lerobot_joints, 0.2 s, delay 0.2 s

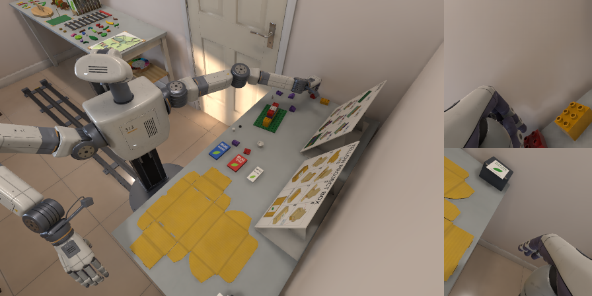R joints 0 136 -12 124 102 -25 38, 463 -376 130, 0 0 -100, 100 0 0, 96, tips 15 -12 123, 21 106 124, 4 106 125, -13 107 122, -28 104 102. L joints 79 80 -95 38 34 -44 83, 377 975 46, 1 50 -87, -2 -87 -50, 0, tips 21 -44 80, 18 -47 124, 6 -44 75, -10 -40 67, -22 -38 60. Torso joints 500. Base. Camera 882 -186 930, -48 40 -78, 66 75 -2
{"right_j1.pos": 0.2, "right_j2.pos": 136.4, "right_j3.pos": -12.3, "right_j4.pos": 124.3, "right_j5.pos": 101.6, "right_j6.pos": -24.8, "right_j7.pos": 38.2, "right_grip.pos": 100, "right_thumb_x.pos": 15.0, "right_thumb_y.pos": -12.0, "right_thumb_z.pos": 123.1, "right_index_x.pos": 21.1, "right_index_y.pos": 105.6, "right_index_z.pos": 124.2, "right_middle_x.pos": 4.0, "right_middle_y.pos": 106.3, "right_middle_z.pos": 125.3, "right_ring_x.pos": -12.5, "right_ring_y.pos": 106.7, "right_ring_z.pos": 121.6, "right_little_x.pos": -28.1, "right_little_y.pos": 104.4, "right_little_z.pos": 102.2, "left_j1.pos": 78.6, "left_j2.pos": 80.5, "left_j3.pos": -95.4, "left_j4.pos": 37.9, "left_j5.pos": 33.7, "left_j6.pos": -44.2, "left_j7.pos": 82.8, "left_grip.pos": 0, "left_thumb_x.pos": 20.8, "left_thumb_y.pos": -43.8, "left_thumb_z.pos": 80.4, "left_index_x.pos": 17.7, "left_index_y.pos": -47.5, "left_index_z.pos": 124.5, "left_middle_x.pos": 5.8, "left_middle_y.pos": -43.6, "left_middle_z.pos": 74.8, "left_ring_x.pos": -9.8, "left_ring_y.pos": -40.3, "left_ring_z.pos": 66.6, "left_little_x.pos": -22.3, "left_little_y.pos": -38.5, "left_little_z.pos": 59.6, "t1.pos": 500.3, "forward.pos": 0.0, "left.pos": 0.0, "turn_left.pos": 0.0}

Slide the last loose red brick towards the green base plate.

{"right_j1.pos": 0.1, "right_j2.pos": 136.4, "right_j3.pos": -12.2, "right_j4.pos": 124.3, "right_j5.pos": 101.6, "right_j6.pos": -24.8, "right_j7.pos": 38.3, "right_grip.pos": 100, "right_thumb_x.pos": 14.9, "right_thumb_y.pos": -12.0, "right_thumb_z.pos": 123.1, "right_index_x.pos": 21.1, "right_index_y.pos": 105.6, "right_index_z.pos": 124.3, "right_middle_x.pos": 3.9, "right_middle_y.pos": 106.3, "right_middle_z.pos": 125.3, "right_ring_x.pos": -12.6, "right_ring_y.pos": 106.7, "right_ring_z.pos": 121.6, "right_little_x.pos": -28.1, "right_little_y.pos": 104.3, "right_little_z.pos": 102.2, "left_j1.pos": 77.2, "left_j2.pos": 78.7, "left_j3.pos": -95.6, "left_j4.pos": 34.2, "left_j5.pos": 34.9, "left_j6.pos": -42.2, "left_j7.pos": 82.6, "left_grip.pos": 0, "left_thumb_x.pos": 21.5, "left_thumb_y.pos": -44.6, "left_thumb_z.pos": 81.3, "left_index_x.pos": 17.3, "left_index_y.pos": -48.1, "left_index_z.pos": 124.3, "left_middle_x.pos": 5.9, "left_middle_y.pos": -43.7, "left_middle_z.pos": 74.7, "left_ring_x.pos": -9.9, "left_ring_y.pos": -40.3, "left_ring_z.pos": 66.5, "left_little_x.pos": -22.1, "left_little_y.pos": -39.0, "left_little_z.pos": 60.1, "t1.pos": 500.2, "forward.pos": 0.0, "left.pos": 0.0, "turn_left.pos": 0.0}
